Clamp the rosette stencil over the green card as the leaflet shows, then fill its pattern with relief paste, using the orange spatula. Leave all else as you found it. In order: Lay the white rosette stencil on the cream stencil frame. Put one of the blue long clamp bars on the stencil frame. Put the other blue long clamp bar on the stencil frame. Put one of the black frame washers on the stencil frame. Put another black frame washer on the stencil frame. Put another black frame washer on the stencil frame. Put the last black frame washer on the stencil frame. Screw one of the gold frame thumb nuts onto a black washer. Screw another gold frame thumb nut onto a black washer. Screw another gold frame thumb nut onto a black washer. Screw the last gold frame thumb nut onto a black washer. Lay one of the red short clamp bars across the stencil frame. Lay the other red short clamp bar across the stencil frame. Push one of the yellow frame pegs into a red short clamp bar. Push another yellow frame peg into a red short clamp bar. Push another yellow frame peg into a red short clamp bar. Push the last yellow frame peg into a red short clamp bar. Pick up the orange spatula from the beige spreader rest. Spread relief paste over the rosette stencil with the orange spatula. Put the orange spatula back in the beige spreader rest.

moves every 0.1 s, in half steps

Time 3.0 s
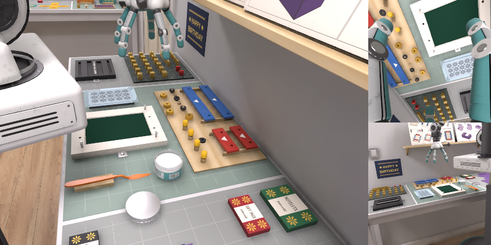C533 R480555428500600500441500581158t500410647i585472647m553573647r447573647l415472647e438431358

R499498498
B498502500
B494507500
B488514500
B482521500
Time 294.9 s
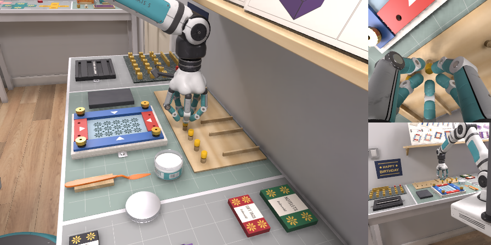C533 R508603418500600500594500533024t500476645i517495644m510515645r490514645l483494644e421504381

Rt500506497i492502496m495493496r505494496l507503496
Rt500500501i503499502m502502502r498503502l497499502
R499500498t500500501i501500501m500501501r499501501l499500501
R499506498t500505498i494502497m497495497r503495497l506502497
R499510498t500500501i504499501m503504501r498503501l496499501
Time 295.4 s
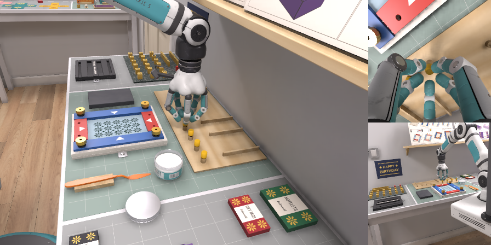C533 R509604418500600500594500533021t500479645i516495644m510513644r490514644l484495645e421504381

R499512498
R499510498t500497502i504499503m502504503r497504503l496498503
R499506498t500503501i497501502m498497502r502498502l503501502
R499502498t500507500i492502501m495493501r505494501l508502501
Rt500510500i495501500m497496500r503496500l505502500
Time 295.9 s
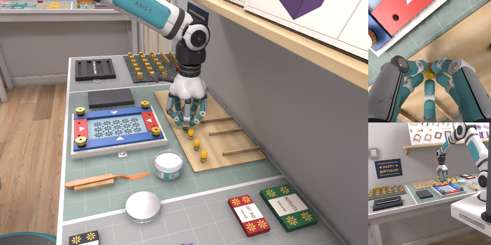C533 R509607418500600500594500533020t500481647i516495647m510514647r490514647l484495647e422505381

Rt500506499i494502499m496495499r503495499l506502499
Rt500502499i498501499m499498499r501498499l503501499
Rt500511493i482506489m489484489r511484489l519506489
Rt500522485i469510475m481473475r519473475l531510475
R497494499t500527480i463512466m477469466r523469466l537512465
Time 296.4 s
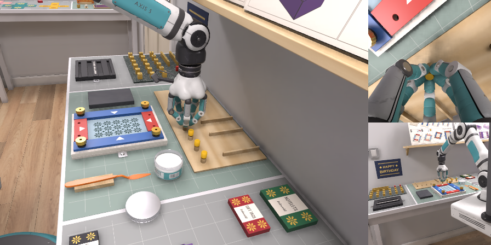C533 R509607418500600500594500533010t500487646i512496646m508510646r492510646l488496647e422505381

R497490499t500527479i463512465m476469465r523469465l538512464
R498482501t500528478i461513463m475468463r524468463l539512462
R494474502500498500500t500529476i460513459m474466459r525467460l540513459
R480470504500494500500m474466458r525466459l541513458
R463472510500488500500t500529476
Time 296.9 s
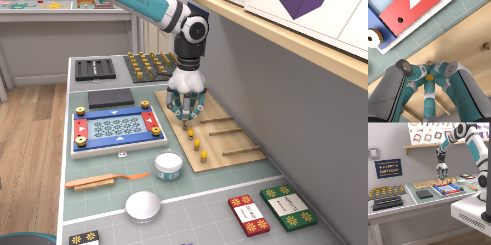C533 R507602418500600500594500535009t500488645i512496646m508510646r493510646l488497646e419503380

R445478519500480500500
R431488526500474500500
R421496529500470500500
R421500529500470500500
R432504524500474500500
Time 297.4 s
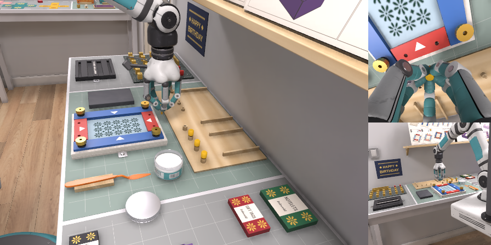C533 R488599425501600500583499556009t500488645i512496646m508510646r493510646l488497646e406495380

R449508518501480502500
R469508510501488502500
R484506503
R494502500
hold
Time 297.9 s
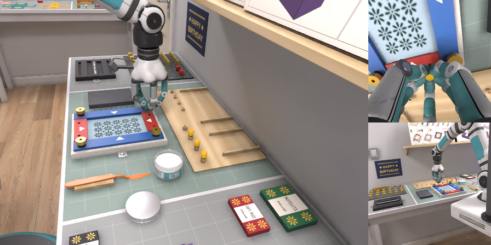C533 R480601428500600500577500564009t500488645i512496646m508510646r493510646l488497646e402494380

Ri459513458m473466457r526466458l541512457
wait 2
R499502498
R499506498
R499512496
R499514496
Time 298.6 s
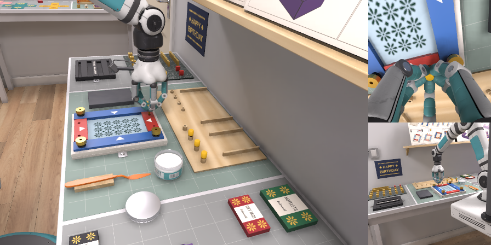C533 R480603428500600500577500564009t500488645i512496646m508510646r493510646l488497646e403494380

R499512498
R499506498
R499502498
hold
hold
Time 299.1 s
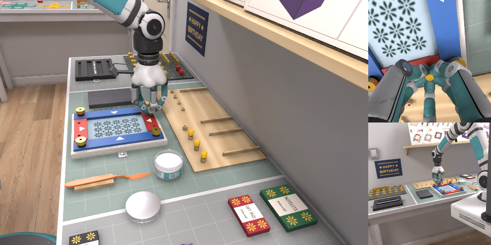C533 R480605428500600500577500564009t500488645i512496646m508510646r493510646l489497646e404494380

R499506498
R499512498
R499516498
R497520499
R497524497t500528478i459512458r527467458
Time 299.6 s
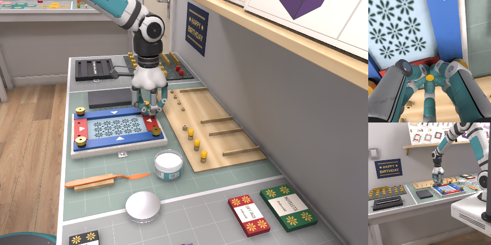C533 R480607428501600500577499564009t500488645i512496645m508510646r493510645l489497646e405495381

R499522498
R499520498t500529476i459513458m474465458r525465458l541513458
hold
hold
R497508499
R497496497
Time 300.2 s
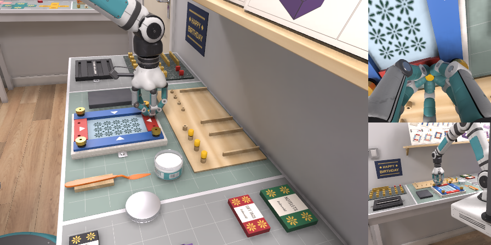C533 R480607428501600500577499564009t500488645i512496646m508510646r493510645l489497646e405495381

R497494497
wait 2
R499494498t500516489i476508482m485479482r515479482l524508482
Rt500499500i499500500m500499500r500499500l501500500
Ri501500500m500501500r500501500l499500500
hold
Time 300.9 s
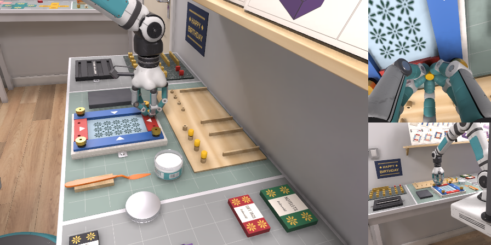C533 R480607428500600500577500564013t500486645i514496647m509511647r491512647l487496647e404495381

Rt500500499m500500499r500500499
Ri500500499l500500499
Rt500496500i504498499m502503499r498503499l496498499
Rt500492500i507497499m504506499r496506499l493497499
Rt500493501i507497500m504506500r496505500l493497500
Rt500497501i504499501m502504501l496498501
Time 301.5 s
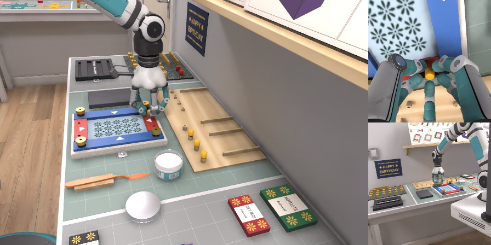C533 R480606428500600500577500564027t500478645i520493646m513517646r488517646l480493646e404495381

R499496498t500499501l498499501
R499492498
R501484496
R506476492
R520474483
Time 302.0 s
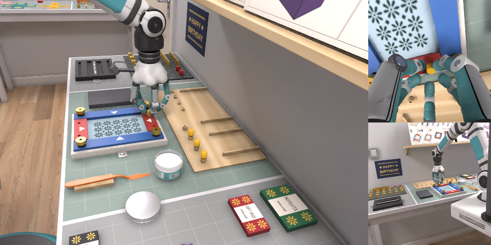C533 R482603427500600500577499564029t500478646i521493646m513518647r487518646l479493646e403494380

R537478471
R556488459
R571496446
R579502439
R581504439
